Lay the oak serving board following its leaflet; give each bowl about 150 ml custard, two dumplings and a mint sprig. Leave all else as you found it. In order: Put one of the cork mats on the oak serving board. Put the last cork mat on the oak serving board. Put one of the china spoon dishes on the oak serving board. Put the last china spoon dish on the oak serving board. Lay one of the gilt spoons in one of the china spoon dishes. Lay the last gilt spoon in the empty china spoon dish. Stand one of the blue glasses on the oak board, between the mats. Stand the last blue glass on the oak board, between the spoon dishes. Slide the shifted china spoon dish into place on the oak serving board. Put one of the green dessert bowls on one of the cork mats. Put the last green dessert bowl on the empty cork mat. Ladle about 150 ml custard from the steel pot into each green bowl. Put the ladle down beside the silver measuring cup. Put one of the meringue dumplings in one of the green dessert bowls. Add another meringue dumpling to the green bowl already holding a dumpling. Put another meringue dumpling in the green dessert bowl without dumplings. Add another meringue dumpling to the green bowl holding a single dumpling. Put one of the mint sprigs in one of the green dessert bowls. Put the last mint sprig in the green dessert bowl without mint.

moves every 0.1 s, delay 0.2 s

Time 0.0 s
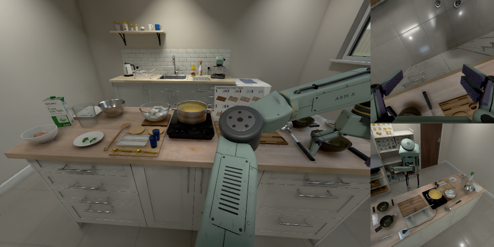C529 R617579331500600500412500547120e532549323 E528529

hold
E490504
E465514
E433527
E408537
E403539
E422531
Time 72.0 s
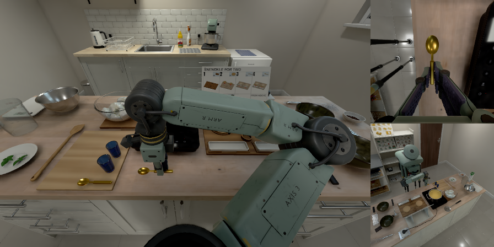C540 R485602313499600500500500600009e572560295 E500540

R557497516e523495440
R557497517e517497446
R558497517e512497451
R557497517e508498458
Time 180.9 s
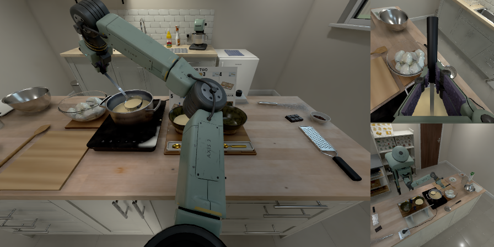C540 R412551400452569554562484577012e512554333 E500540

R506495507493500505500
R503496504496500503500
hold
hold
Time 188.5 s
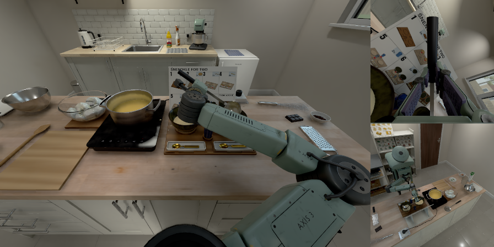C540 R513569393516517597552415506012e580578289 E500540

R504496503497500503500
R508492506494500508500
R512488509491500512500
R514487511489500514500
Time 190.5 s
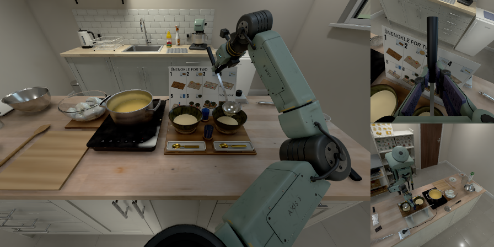C540 R533554410481566573592486536012e571569301 E500540

R445489496500494498500
R444490495500493499500
R444491495500493499500e481491517
R443491494501493499500e479492519
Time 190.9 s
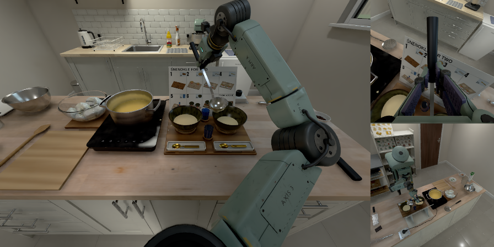C540 R511549409478567571589484543012e564563307 E500540

R442491494501492498500
R443492493501492498500
R442493493500492498500
R443493493500492499500
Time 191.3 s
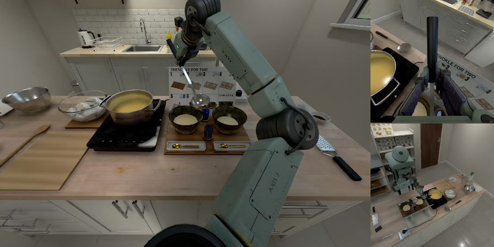C540 R488546407471567569584482552012e555559314 E500540

R443493493500492499500
R443494493501492498500
R444494492501493498500
R442494492501492499500
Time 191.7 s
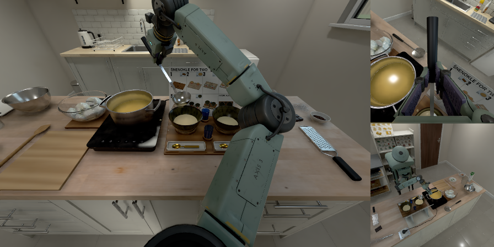C540 R464544404465567566577480561012e543554321 E500540

R444495492501493499500e464493514
R444497493501493498500
R444498493500493498500
R444498493500493499500
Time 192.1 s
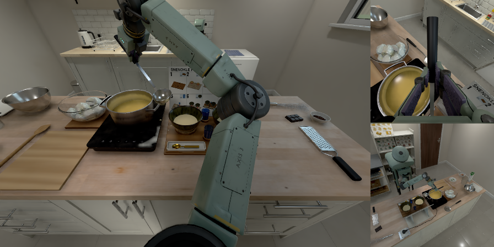C540 R440541401460567562570478568012e528550327 E500540

R450499493501494499500
R458502495501496499500
R469504497501497500500
R478506498501498500500
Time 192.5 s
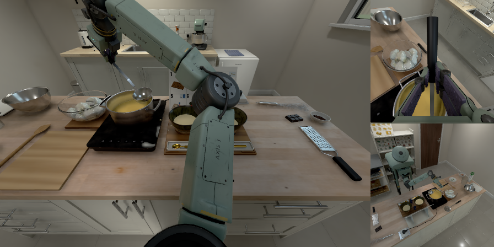C540 R418541398456568559563476574012e513547329 E500540

R488513497502499498500
R493520494504500496500
R493530492508500494500
R493535491509500492500
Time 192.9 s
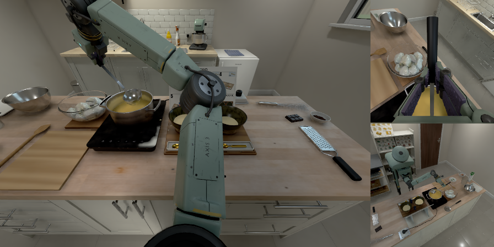C540 R410545397456567559561473575012e510548330 E500540

R493538490509500491500e504509503
R494535491508500492500
R494531492508500493500
R495526493507500494500
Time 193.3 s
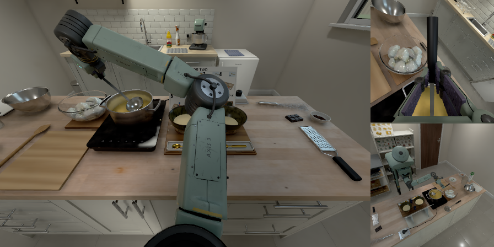C540 R407560394463563568557458570012e513552332 E500540

R496520494505500495500
R497514497503500497500
R499508498
R499505499501500499500
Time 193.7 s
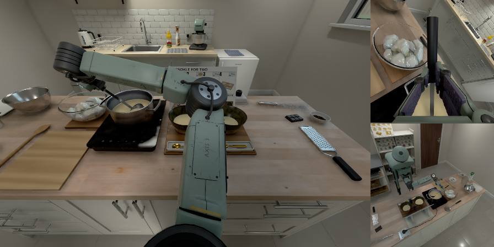C540 R405569391468559574553447566012e512552332 E500540

hold
hold
hold
hold
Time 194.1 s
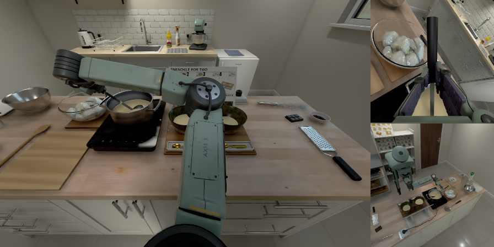C540 R405571391469559574552445565012e512552332 E500540

R504497504495500505500
R507494508491500508500
R509492511488500511500
R509493511489500510500
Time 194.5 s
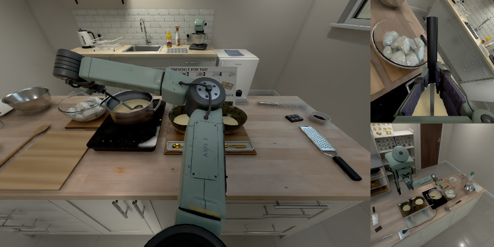C540 R406570392467561572554450567012e513554332 E500540

R509494512489500510500
R508494511490500509500
R505493507493500506500
R502491503
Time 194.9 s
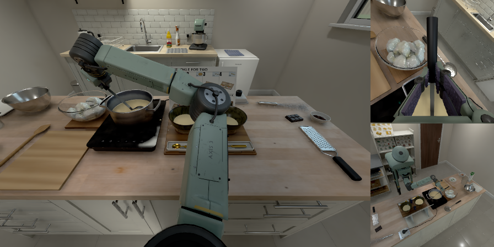C540 R409568396458567561560469574012e516558333 E500540

R500487500
R500484499
R500482499
R500481500
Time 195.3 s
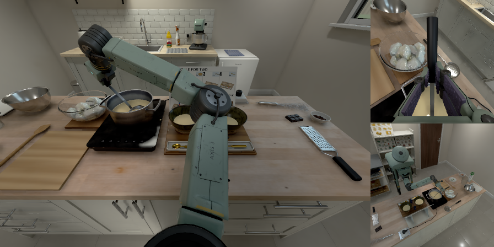C540 R410564398455568559561475575012e516557333 E500540

R500482500
R500484499
R500487499
R501489500
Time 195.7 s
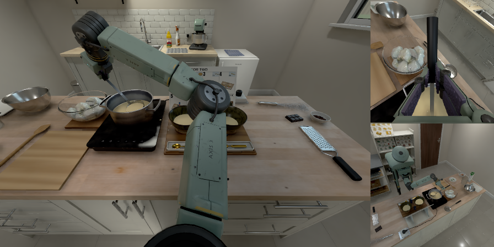C540 R410557398455568559561475575012e514553332 E500540

R501492500
R500495500
R501495501498500501500
R503495504496500503500
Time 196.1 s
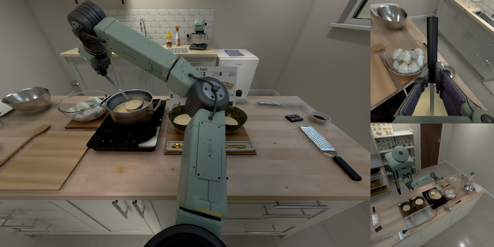C540 R410553398455568559561475575012e513552331 E500540

R506494507493500505500
R508493509491500507500
R509493510490500508500
R508493510490500507500
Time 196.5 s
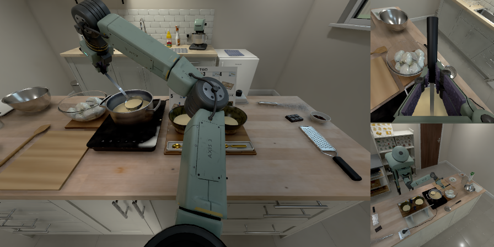C540 R412551400452569554562484577012e513553332 E500540

R506495507493500505500
R503496504496500503500
hold
hold
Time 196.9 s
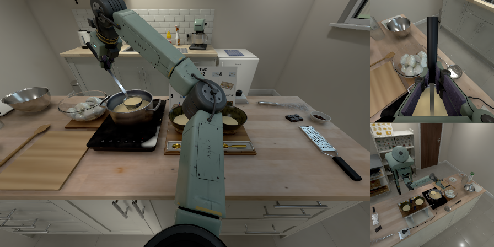C540 R415548403445570546563499578012e512555333 E500540

hold
hold
R501500500499500499500
hold
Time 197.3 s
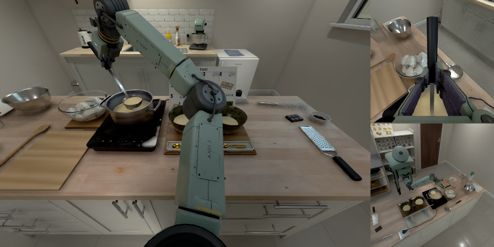C540 R415548403444569545563500578012e512555333 E500540

hold
R500499499
hold
hold
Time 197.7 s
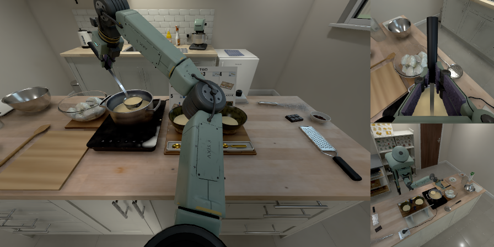C540 R415548403445570545563500578012e512554333 E500540

hold
hold
R500495500
R500486500
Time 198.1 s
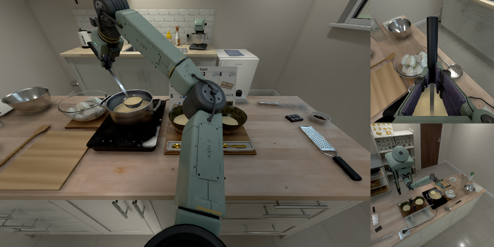C540 R415548403445570545563500578012e512554333 E500540

R501480499
R502481499
R508486500500501500500
R516492501
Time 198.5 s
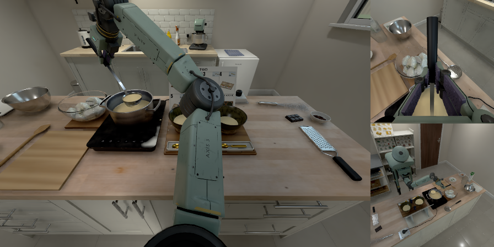C540 R415542403444570545563500578012e509551332 E500540

R527496502500502500500
R537500503499503500500
R545502504499505500500
R551504505499506499500e535509494
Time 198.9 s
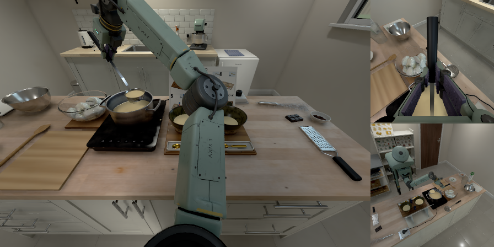C540 R423540404445570547565500576012e516551330 E500540

R554505505499506499500
R554506505499506499500
R553506505499507499500
R553505505500507499500
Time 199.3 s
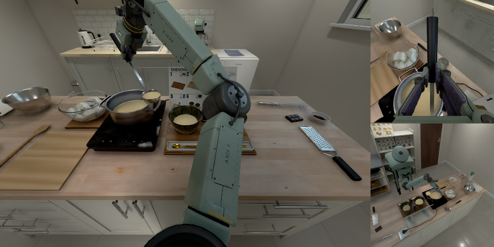C540 R444542406449570551571500571012e531555327 E500540

R553506505500507499500
R555507506499507500500
R555506506499507500500
R554506505499507499500e524509486
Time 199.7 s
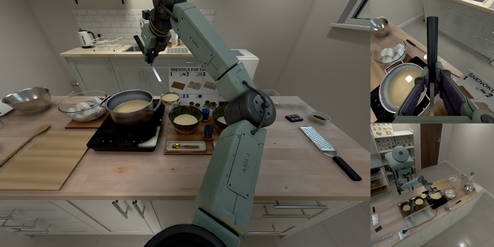C540 R466544408455569556577499563012e545558322 E500540

R554506504499508499500e523510486
R554506504499508499500
R554507505499508500500
R555507505499507500500
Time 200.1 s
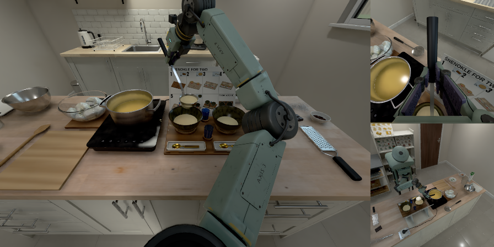C540 R489547410461570560584500555012e555562316 E500540

R555507504500507500500
R553507503500507499500
R553508503499507499500
R552509503499506499500
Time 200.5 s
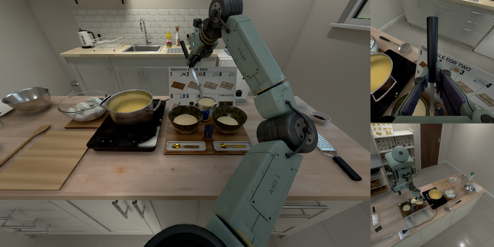C540 R511550412467569564589500546012e563565309 E500540

R546509503499505500500
R540509502500505500500
R531508501500504500500
R524508500499503499500
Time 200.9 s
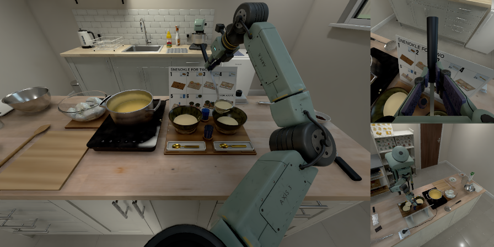C540 R531554413472570566592500539012e568568304 E500540

R516507500
R506506499500501498500
R498504496503500496500e505508495
R492501493505500493500
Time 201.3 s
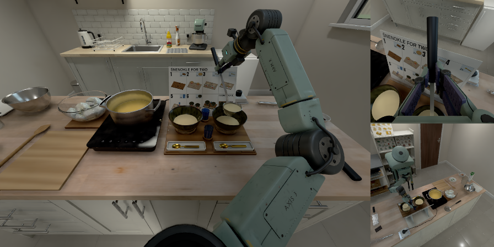C540 R540557413475570567593499536012e571570302 E500540

R490499492506500491500
R490499492505500491500
R489501492505500491500
R489501492506500491500
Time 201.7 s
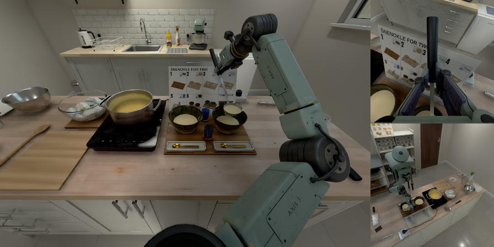C540 R537558411482566572593487535012e573572298 E500540

R489501492506500491500
R490502492505499491500
R490503492505499491500
R490503492506500491500
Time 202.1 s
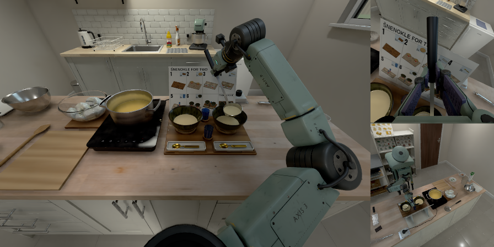C540 R533558407490561578590472533012e576573295 E500540

R489503491507500490500
R489504491506500490500
R488504491506500490500
R488504492507500490500
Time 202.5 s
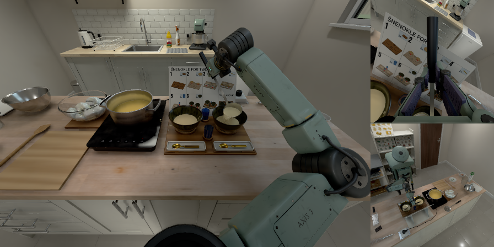C540 R528560404497554584585457530012e578573291 E500540

R488504491508500489500
R488505491508500488500
R487507490508500488500
R486508490508500487500
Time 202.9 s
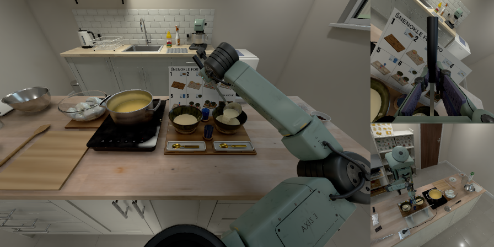C540 R524562401505545589578442525012e579573289 E500540

R486509490509500487500
R487510490510500486500
R488510491509500487500
R490509492508500489500
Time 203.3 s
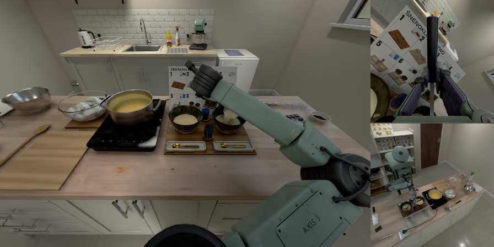C540 R518565397512531594566426516012e580574287 E500540

R492507494506500492500
R495505496504500495500
R497503498502500496500
hold
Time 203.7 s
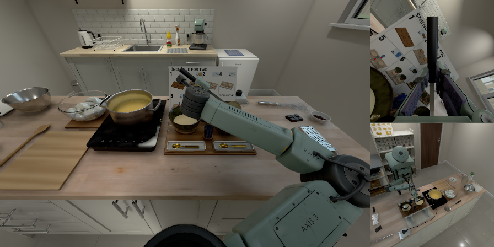C540 R514569394515519597554416508012e580576288 E500540

R499501500501500498500
hold
hold
hold
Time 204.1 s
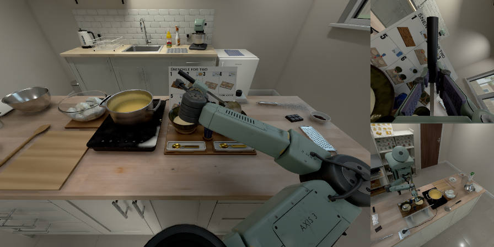C540 R514569393516516597552415506012e580576288 E500540

hold
hold
hold
hold
